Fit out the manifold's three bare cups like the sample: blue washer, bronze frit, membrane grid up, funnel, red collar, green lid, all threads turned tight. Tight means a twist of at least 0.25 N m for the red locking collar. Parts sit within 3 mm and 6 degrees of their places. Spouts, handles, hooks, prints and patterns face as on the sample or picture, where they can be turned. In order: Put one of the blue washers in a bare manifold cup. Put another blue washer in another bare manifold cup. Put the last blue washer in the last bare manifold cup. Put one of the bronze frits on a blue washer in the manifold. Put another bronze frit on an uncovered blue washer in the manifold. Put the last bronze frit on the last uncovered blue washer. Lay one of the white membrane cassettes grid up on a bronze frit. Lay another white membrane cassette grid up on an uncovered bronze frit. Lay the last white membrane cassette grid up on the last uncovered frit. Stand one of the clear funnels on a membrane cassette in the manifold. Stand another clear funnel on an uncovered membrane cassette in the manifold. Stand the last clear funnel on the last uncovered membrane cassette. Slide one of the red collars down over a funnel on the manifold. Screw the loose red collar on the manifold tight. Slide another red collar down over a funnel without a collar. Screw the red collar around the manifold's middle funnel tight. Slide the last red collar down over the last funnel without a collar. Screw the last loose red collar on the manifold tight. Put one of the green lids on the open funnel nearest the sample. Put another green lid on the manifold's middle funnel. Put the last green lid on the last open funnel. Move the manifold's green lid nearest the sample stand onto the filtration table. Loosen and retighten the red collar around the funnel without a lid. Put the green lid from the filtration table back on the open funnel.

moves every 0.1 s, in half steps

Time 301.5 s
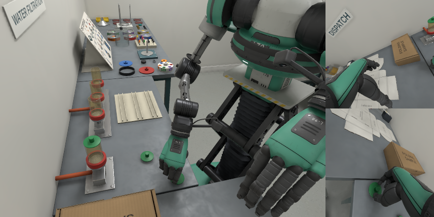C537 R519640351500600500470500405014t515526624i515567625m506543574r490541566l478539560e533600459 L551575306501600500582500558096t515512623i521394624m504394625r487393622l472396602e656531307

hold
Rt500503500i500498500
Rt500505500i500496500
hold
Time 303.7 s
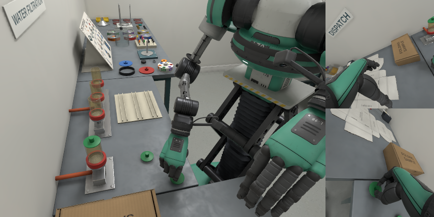C537 R519638352500600500470500405003t515534624i516560625m507543568r490541561l479540555e533599459 L551576306501600500582500558096t515512623i521394624m504394625r487393622l472396602e656531307

R464454528500508500500
R443448544500510500500
R429452555500510500500
R422454561500512500500
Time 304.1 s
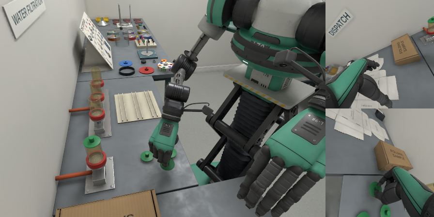C537 R509629359500600500464500407002t515534624i516560625m507543568r490541561l479540555e528597465 L551576306501600500582500558096t515512623i521394624m504394625r487393622l472396602e656531307

R422454561500512500500
R424454561500512500500
R424452559500512500500
R422454561502512500500
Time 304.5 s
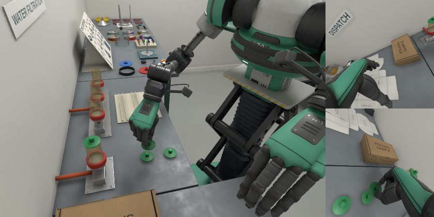C537 R493620372500600500456500410002t515534624i516560625m507543568r490541561l479540555e523594473 L551576306501600500582500558096t515512623i521394624m504394625r487393622l472396602e656531307

R422454559500512500500
R422454559500514500500
R422454561500514500500
R422454561502512500500
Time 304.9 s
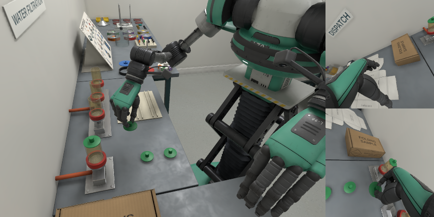C537 R476610383500600499448499415002t515534624i516560625m507543568r490541561l479540555e518589479 L551576306501600500582500558096t515512623i521394624m504394625r487393622l472396602e656531307

R424454561502512500500
R424452559500512500500
R422454559500512500500
R422454561500512500500
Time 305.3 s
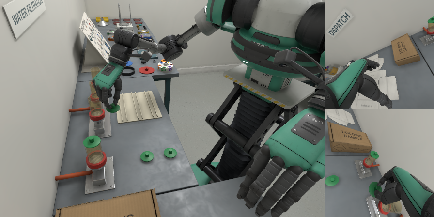C537 R460601396500600500441500419002t515534624i516560625m507543568r490541561l479540555e513583484 L551576306501600500582500558096t515512623i521394624m504394625r487393622l472396602e656531307

R422456561500512500500
R426468559500512500500
R431482555500512500500
R450504539500510500500
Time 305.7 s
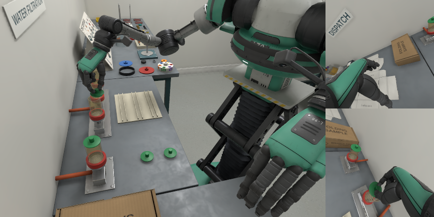C537 R445595407501600500434500425002t515534624i516560625m507543568r490541561l479540555e510578486 L551576306501600500582500558096t515512623i521394624m504394625r487393622l472396602e656531307

R473520522
R490520507502502502500
hold
hold
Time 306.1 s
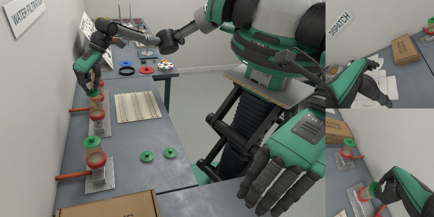C537 R441598410500600500432500426002t515534624i516560625m507543568r490541561l479540555e510578487 L551576306501600500582500558096t515512623i521394624m504394625r487393622l472396602e656531307

hold
hold
R500506502499500490500
R500512506499500482500
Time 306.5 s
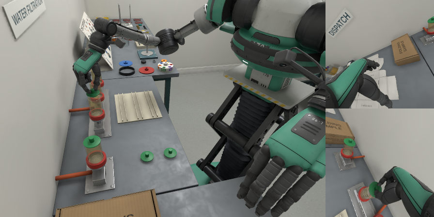C537 R441598410504600500433503426002t515534624i516560625m507543568r490541561l479540555e510578486 L551575306501600500582500558096t515512623i521394624m504394625r487393622l472396602e656531307

R496514504499500478500
R494514502499500480500
R494510500499500486500
R496510500
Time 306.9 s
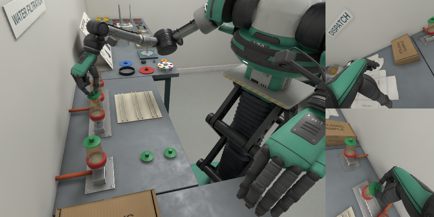C537 R441601411516599500433510426002t515534624i516560625m507543568r490541561l479540555e508577483 L551576306501600500582500558096t515512623i521394624m504394625r487393622l472396602e656531307

R496506500500500502500
R496506500500500506500
R502504500501500514500
R508504499499500522500
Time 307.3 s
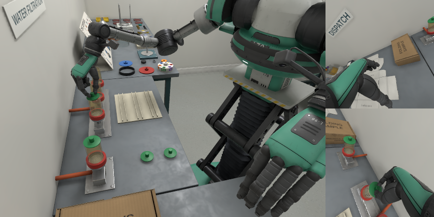C537 R440602411509600500433506426002t515534624i516560625m507543568r490541561l479540555e508577484 L551576306501600500582500558096t515512623i521394624m504394625r487393622l472396602e656531307

R510506499499500522500
R508508499499500514500t499502500
R504506500500500506500
hold
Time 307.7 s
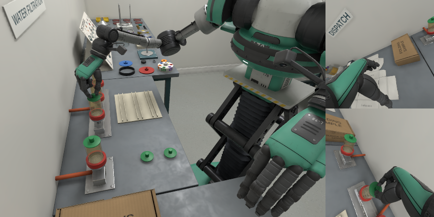C537 R441603411500600499433500426003t514534624i516560625m507543568r490541561l479540555e512579488 L551576306501600500582500558096t515512623i521394624m504394625r487393622l472396602e656531307

Rt501503499
Ri501497499
Rt501502500
Rt500501500i500499500
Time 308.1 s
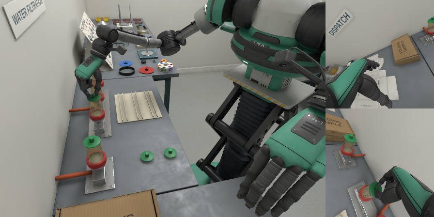C537 R441603411500600500433500426003t514534624i516560625m507543568r490541561l479540555e512579488 L551576306501600500582500558096t515512623i521394624m504394625r487393622l472396602e656531307

Rt500499500i500501500
Rt500498500
Ri500501500
Rt500499500
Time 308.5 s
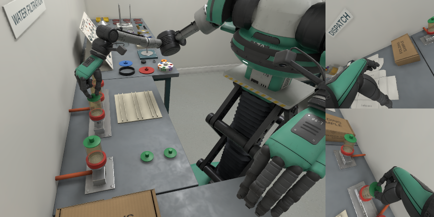C537 R441604411501600500433500426005t514532624i516561625m507543568r490541561l479540555e512579488 L551576306501600500582500558096t515512623i521394624m504394625r487393622l472396602e656531307

hold
R500498500t500498500i499503500
R500488502t500495500i499505500m500500502r500500502l500500502
R502476500r500499503l500499502
R510462493t501496500i500503500m500501503r500498503l500499503
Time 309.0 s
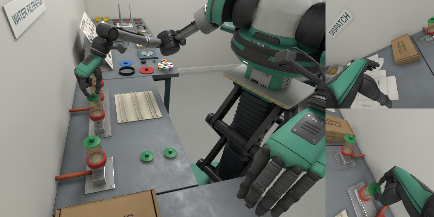C537 R441601411501600500433500426011t514528624i515565625m507543570r490541562l479540557e511579488 L551576306501600500582500558096t515512623i521394624m504394625r487393622l472396602e656531307

R523462482500498500500m500500502r500499503
R546488467500496500500m499500502l500500502
R567524450500494500500m499500502
R580546441500494500500m500500502
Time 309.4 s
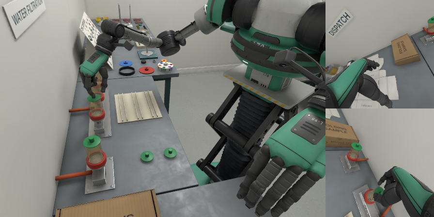C537 R450599404500600499434500425014t515526624i516567625m506544572r490540565l478539559e512580487 L551576306501600500582500558096t515512623i521394624m504394625r487393622l472396602e656531307

R580550441500496500500m500500502r500500501
R580550441500496500500i499500500
R578550441500494500500
R578550441500494500500
